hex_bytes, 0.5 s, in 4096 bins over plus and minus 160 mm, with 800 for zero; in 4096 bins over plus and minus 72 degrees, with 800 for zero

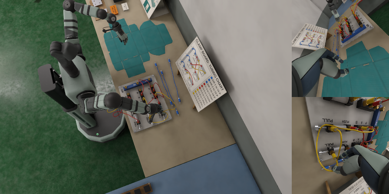R 60 1499 430, 73 67 -15, -42 61 67, 14, tips 13 21 105, 12 59 106, 5 36 62, -8 34 56. L -228 1420 953, -1 100 0, -72 0 69, 13, tips 12 -22 104, 13 -57 106, 6 -37 62, -8 -34 55. Base. Camera 2408, -4 94 34, 100 4 0

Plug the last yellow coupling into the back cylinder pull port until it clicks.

819895853800800800DB38008008007FB7F37FC800800800800800800800800800800800800D7F800800800800800800800800800800800800800800800
